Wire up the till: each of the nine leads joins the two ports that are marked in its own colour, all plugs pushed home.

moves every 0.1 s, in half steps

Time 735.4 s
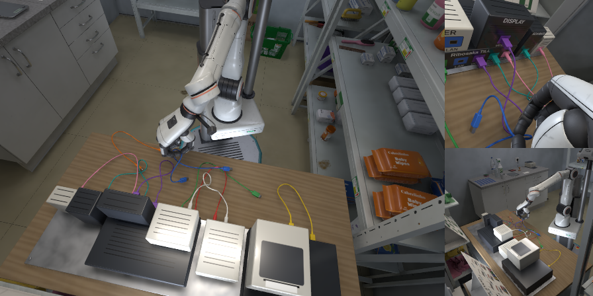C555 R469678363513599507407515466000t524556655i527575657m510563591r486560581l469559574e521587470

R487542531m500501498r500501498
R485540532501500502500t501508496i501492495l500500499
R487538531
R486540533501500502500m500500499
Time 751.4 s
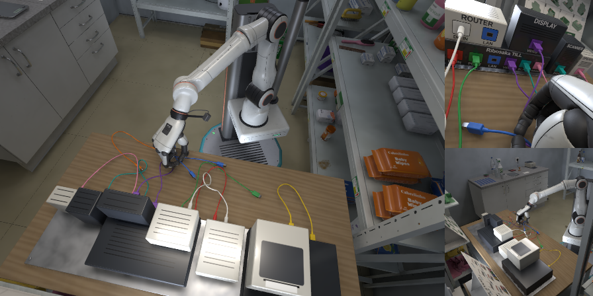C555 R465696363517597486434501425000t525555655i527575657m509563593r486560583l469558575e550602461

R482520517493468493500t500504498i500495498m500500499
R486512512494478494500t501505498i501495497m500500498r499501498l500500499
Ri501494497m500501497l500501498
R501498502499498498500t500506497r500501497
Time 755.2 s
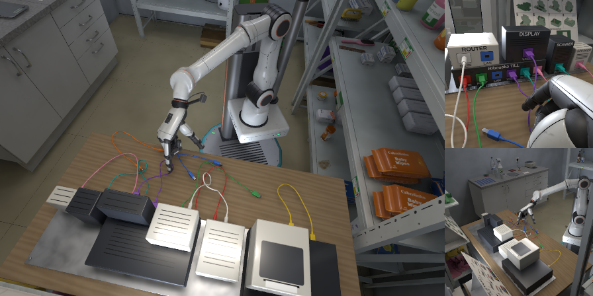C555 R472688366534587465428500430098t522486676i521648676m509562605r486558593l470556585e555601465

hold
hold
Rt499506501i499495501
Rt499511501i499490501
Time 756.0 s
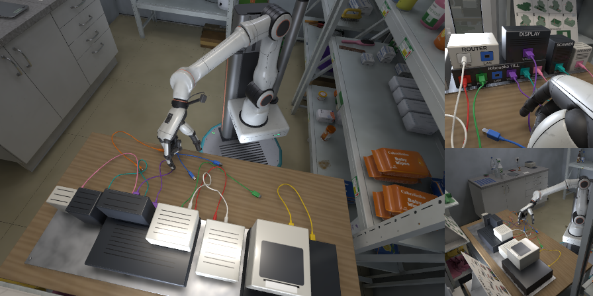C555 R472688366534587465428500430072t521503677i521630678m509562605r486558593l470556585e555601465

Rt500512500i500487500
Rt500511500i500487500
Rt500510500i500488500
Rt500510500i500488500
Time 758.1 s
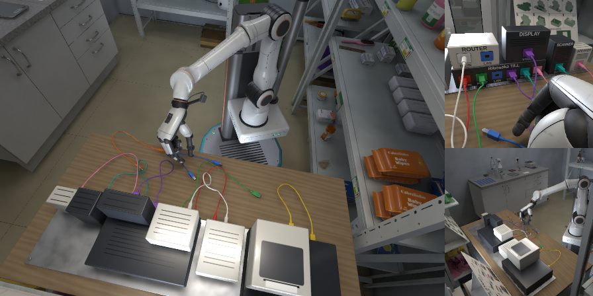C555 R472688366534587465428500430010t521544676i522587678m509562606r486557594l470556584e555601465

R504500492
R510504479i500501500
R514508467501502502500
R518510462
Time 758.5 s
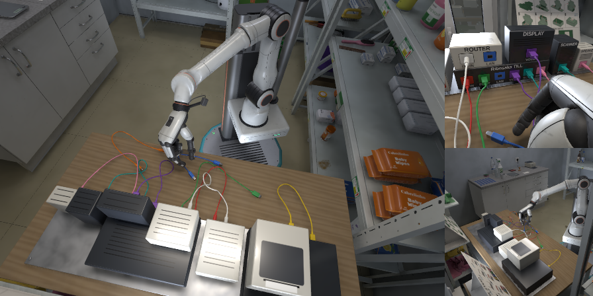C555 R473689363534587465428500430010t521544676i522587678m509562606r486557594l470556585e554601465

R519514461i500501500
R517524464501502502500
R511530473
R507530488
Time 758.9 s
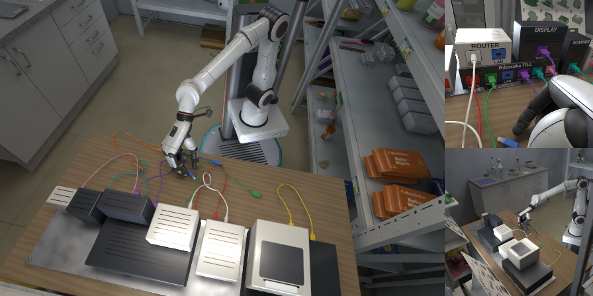C555 R477694354533588466428500431010t521544676i522588678m509562606r486557594l470556585e552601462

R503524498
R501516502m499499499
R501508502i500501500
hold
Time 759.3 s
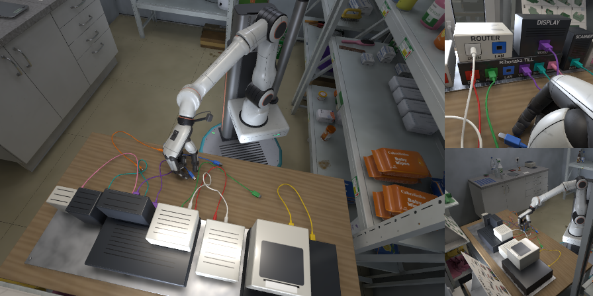C555 R477698354533588465427500431009t521544676i523587678m508562606r486557594l470556585e551601461

R500500500
Ri500501500
Rm499500500
hold
Rt500501501i500501501
Ri501501501m499500500
Rm498500500
Ri501500500
hold
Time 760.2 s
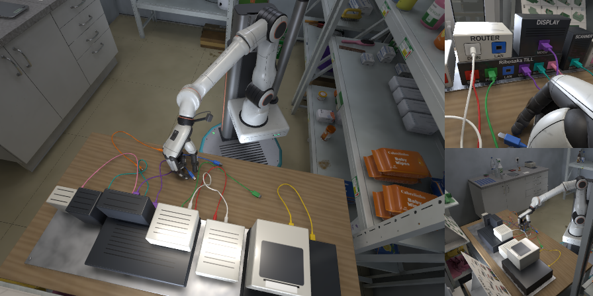C555 R477698354533588465427500431009t521545677i525587678m506562606r486557594l470556585e551601461

Ri500501500
Rt500500499i500501500m499500499
hold
R502498499i501501500m498499499
hold
R501496502m498499500
Ri500502500
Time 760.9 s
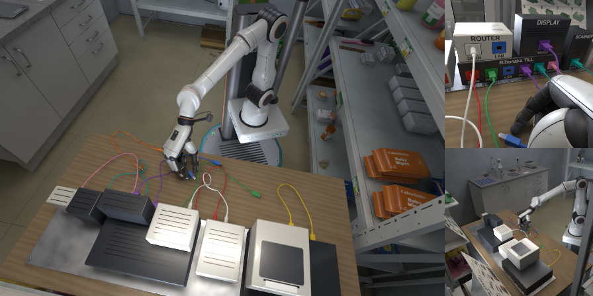C555 R477698354533588465427500431008t521545676i527586678m504562606r486557594l470556585e551601461

Ri501502500m498500500
hold
Ri501502500m498500499
Ri501503500
Rt500504499i501499499m498499498r500500498l501500499
Rt500501501i500504501m498499500r500500499l501500500
hold
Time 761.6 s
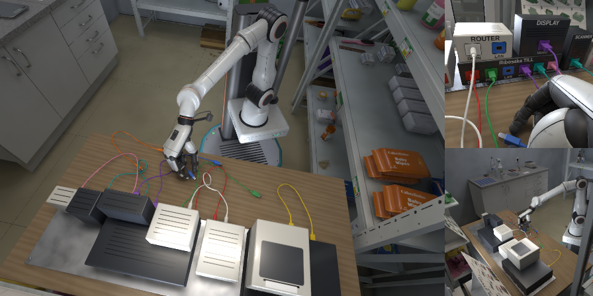C555 R477698354533588465427500431006t521547676i530586677m502562605r486558593l470556584e551601461

Rt500499501i500504501
Ri500501500m499500500
hold
Ri499501500r499500500
Ri499502500
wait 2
Rt500503499i499504500
Rt501507498i500499499m500500497r500500497l500500498
Rt501511497i501494498m500499495r500500496l501500496
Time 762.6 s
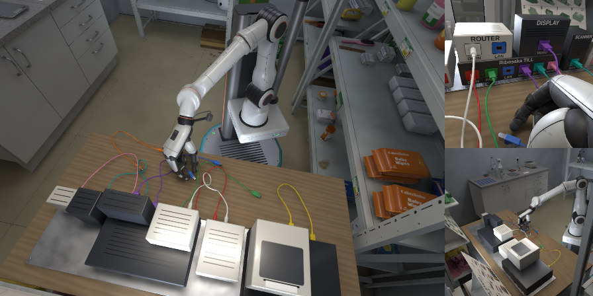C555 R477698354533588465427500431004t522551676i531590677m501561604r485557592l470556584e551601461

Rm500499495r500500496
Rm500499495r500500496l501501496
Rt500503499i498499499m501499495r500501496l501501496
Rt500499500i496502500m502500495r500501496
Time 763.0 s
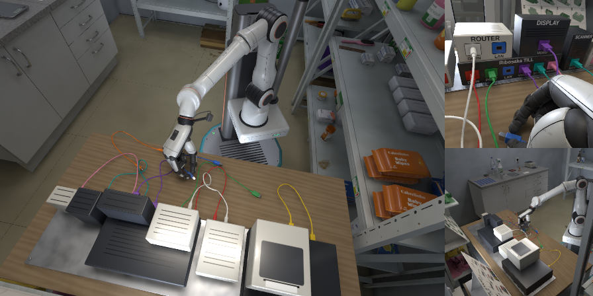C555 R477698354533588465427500431000t522557674i530586676m502560598r485558587l470557578e551601461

Rt499496501i495505501m503500495r500501496l500501497
Rt500496501i496504501m503501497r500501496l500501497
Rt500496501i497503501m503502498
Rt500499500i498500500m502502499r500502498
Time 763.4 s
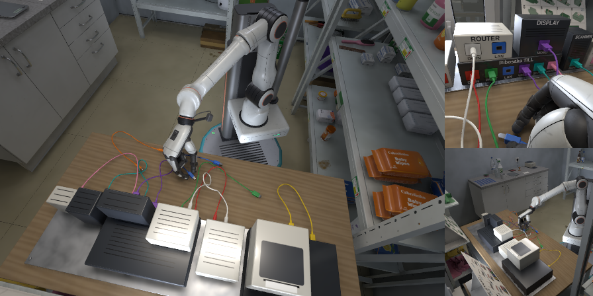C555 R477698354533588465427500431003t522552675i525591677m506562593r486558583l469558575e551601461

Rt500501500i498498500m502502498l500501499
Rt500503499i499496499m501501497r500502498l500501498
Rt500504499i499495499m501501497r500501498
Rt499493502i498505501m500499506r500499505l501498504
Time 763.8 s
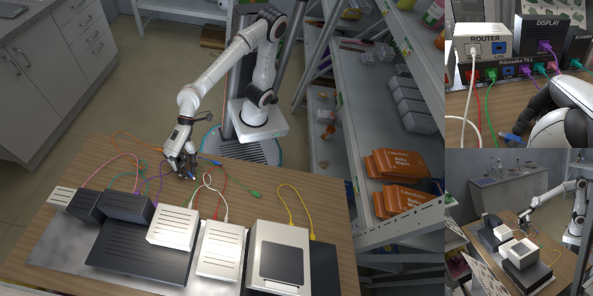C555 R477698354533588465427500431000t522555674i524587676m508563590r486560581l469559573e551601461

Ri499502502m500499515r500497513l501496511
R501488502t500492502
R499470503i499496500m501500508l501499506
R494456513t501500500i499498500
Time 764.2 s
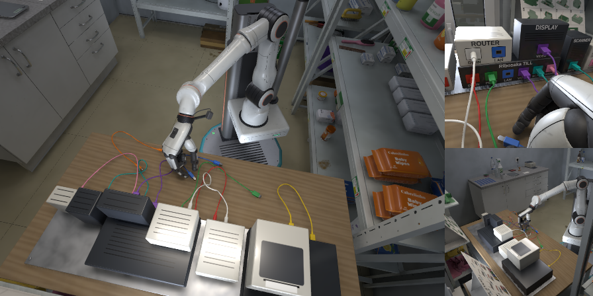C555 R477694354533588465427500431008t521546677i522589678m509562605r486557594l470555584e552601462

R488452529t500499500i499497500
R485454542t499500500
R481458547t500499500
R483468540
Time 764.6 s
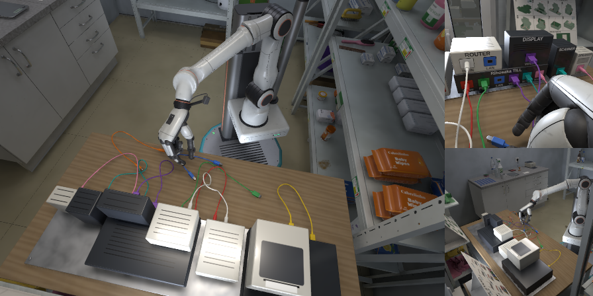C555 R473684363532588465427499432007t521546677i522587678m509561605r486557594l470555584e556601466

R487478531
R493488519
hold
Rt500501500
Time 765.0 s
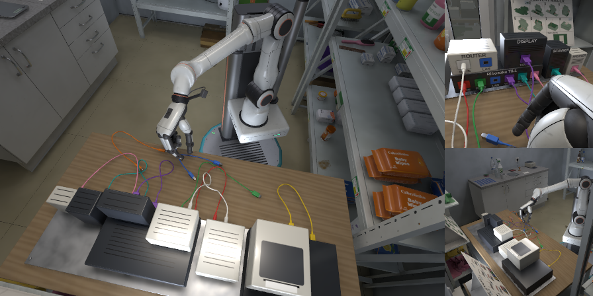C555 R472682366533588465427500431007t521546677i522587678m509561605r486557594l470555584e557601467

hold
hold
Rt500497501i500505501m500500503
Rt499481503i500512502m499503522r500498511l500500502
Rt499460503i502538503m497528555r499503540l502496524
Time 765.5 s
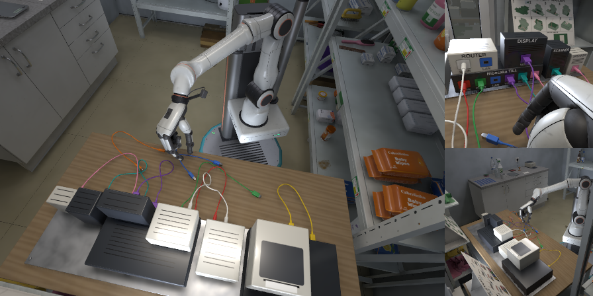C555 R472682366533588465427500431014t521541678i522592679m509561612r486556596l470555585e557601467

Rt501452499i504541501m495560565r494549574l498520559
Rt501458495i506535498m496572545r495584565l491569563
Ri506523496m500551516r497578533l489587534
Rt500488498i504515497r502544504l492567501
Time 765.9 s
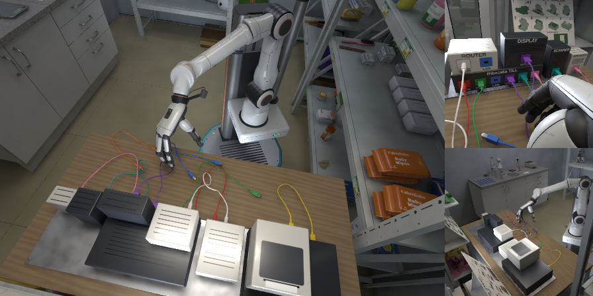C555 R472682366533588465427500431127t522488676i528639679m504633678r481631676l462616655e557601467

Ri502510497m502516499r502518497l499527493
Rr501509498
Rm500508500l500504498
Ri500504499
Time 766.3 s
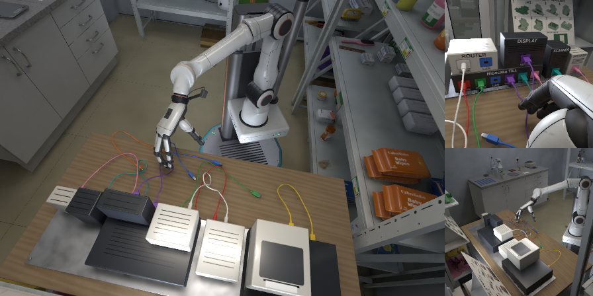C555 R472682366533588465427500431136t522484675i530644678m506649678r482649673l461644648e557601467

hold
Ri499504499m500486500r500496501
Ri496501499m500452489r499467498l502484507
Ri493500499m501424458r501419471l506440504
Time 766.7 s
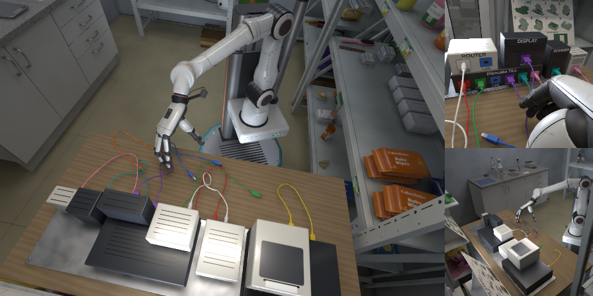C555 R472682366533588465427500431132t522484675i528647677m506628676r482638674l461642649e557601467

Ri494502499m503434435r503418435l510413470
Rm501466449r504450430l508433434
Rm501491477r502487458l503474440
Ri499503499m501498489r501499487l501499471
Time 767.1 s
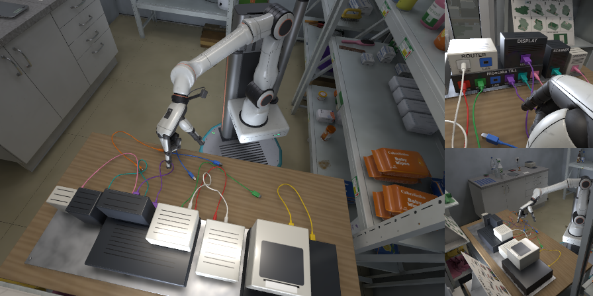C555 R472682366533588465427500431099t522484675i522646677m508563614r485556605l470553603e557601467

Rr501500497l500502491
R501506497t499504501i499496501r500501494l501501495
R497532492t500509502i500489502
R497548488500498500500t500513501i500490501
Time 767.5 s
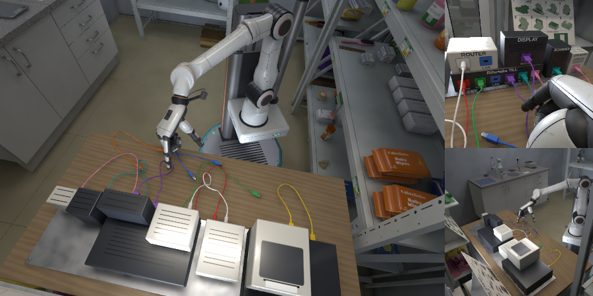C555 R471685366533588465427500431092t521489676i521642678m509562606r486557595l470555585e556601466

R499534491t500513500i500489500
Rt500510500i500489500
Rt500510500i500488500
Rt500512500i500488500
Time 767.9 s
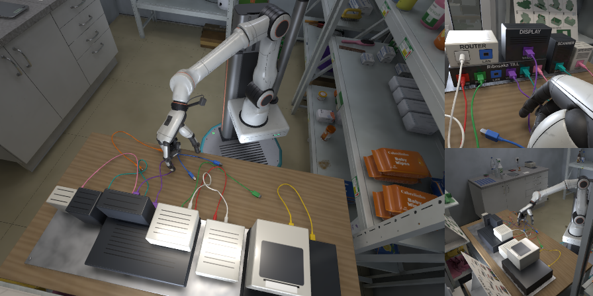C555 R471690365533588466428500431069t522504677i522627678m509562606r486557594l470555585e554601464

Rt500511500i500489500
Rt500510500i500488500
Rt500510500i500488500
Rt500509500i500488500
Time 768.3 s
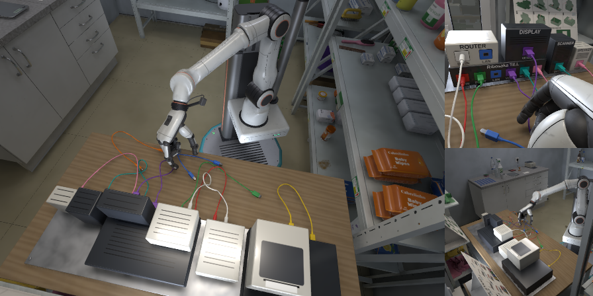C555 R471689365533588466428500431048t522518677i522611678m509562606r486557594l470555585e554601464

Rt500509500i500488500
Rt500510500i500488500
Rt500510500i500488500
Rt500511500i500488500
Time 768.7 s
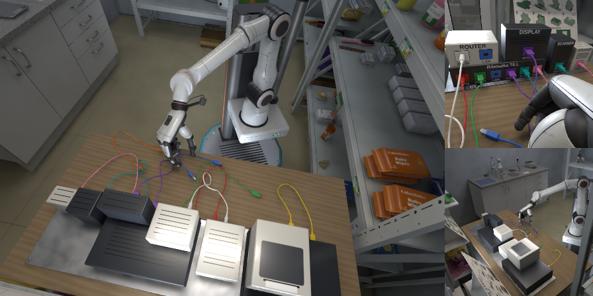C555 R471689365533588466428500431031t522528677i522598678m509562606r486557594l470555585e554601464

Rt500511500i500494500
Rt500512500i500495500
Rt500502499i500495499m500500499
Rt500501500i500498500m499500500
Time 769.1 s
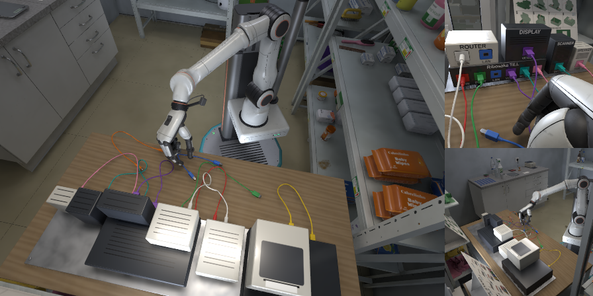C555 R471689365533588466428500431012t522542677i522588678m509562605r486557594l470555585e554601464

Rt499500500m499500500
Rt500506499i500497499m500500499r500501498l500500499
Rt500503500i500501500m501500500r500501500l500501500
Rt500502500
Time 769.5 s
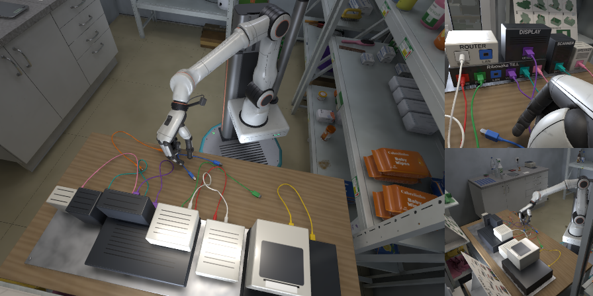C555 R471689365533588466428500431009t522544676i522587678m509562605r486557594l470556584e554601464

Rm500500501r500500501l500500501
Ri499501500
hold
R508500487
R518502469
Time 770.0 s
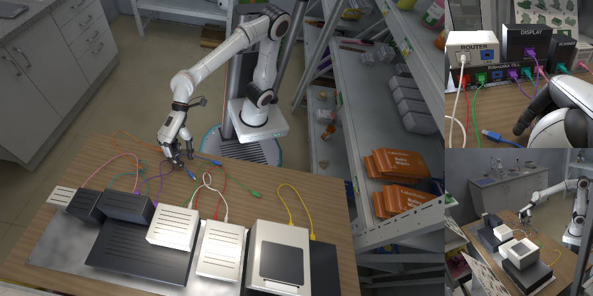C555 R472690363533588466428500431009t521544677i522588678m509562606r486557594l469555585e554601464

R525510454500498500500
R529516449
R522526464500498500500
R511532483
